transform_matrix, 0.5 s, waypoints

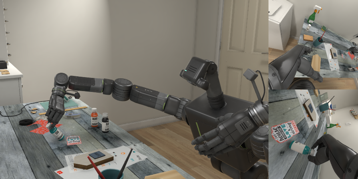R 721 -451 844, 52 -2 -85, -1 100 -3, 14, tips 15 24 124, 15 62 126, 6 44 70, -10 41 63, -22 39 57. L 432 241 998, -2 -88 -47, -90 -19 39, 96, tips 15 12 123, 21 -106 124, 4 -106 125, -13 -107 122, -28 -104 102. Camera 1010 806 1304, -49 -84 -23, -87 50 1
right matrix: -0.853 -0.009 0.522 0.721 -0.022 1.000 -0.018 -0.451 -0.522 -0.027 -0.853 0.844; gripper: 0.014; thumb: 0.015 0.024 0.124; index: 0.015 0.062 0.126; middle: 0.006 0.044 0.070; ring: -0.010 0.041 0.063; little: -0.022 0.039 0.057
left matrix: 0.438 -0.899 -0.018 0.432 -0.427 -0.191 -0.884 0.241 0.791 0.395 -0.468 0.998; gripper: 0.096; thumb: 0.015 0.012 0.123; index: 0.021 -0.106 0.124; middle: 0.004 -0.106 0.125; ring: -0.013 -0.107 0.122; little: -0.028 -0.104 0.102

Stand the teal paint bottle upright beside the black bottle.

right matrix: -0.887 -0.011 0.461 0.680 -0.011 1.000 0.003 -0.451 -0.461 -0.002 -0.887 0.893; gripper: 0.000; thumb: 0.016 0.027 0.124; index: 0.016 0.058 0.125; middle: 0.006 0.044 0.071; little: -0.021 0.039 0.056
left matrix: 0.438 -0.899 -0.018 0.431 -0.427 -0.191 -0.884 0.241 0.791 0.394 -0.468 0.999
